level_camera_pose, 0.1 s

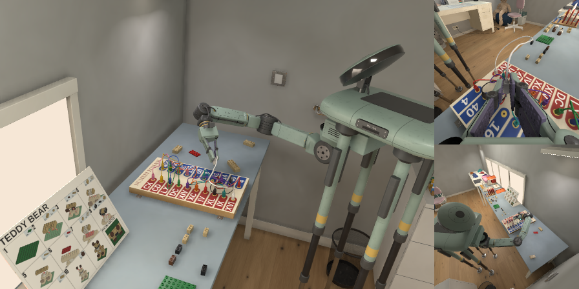R 46 796 1387, 29 54 -79, -94 0 -34, 11. Base. Camera 1749, 3 47 88, 100 -7 0
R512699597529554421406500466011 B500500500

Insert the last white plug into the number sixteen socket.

R512703602520544412403500477000
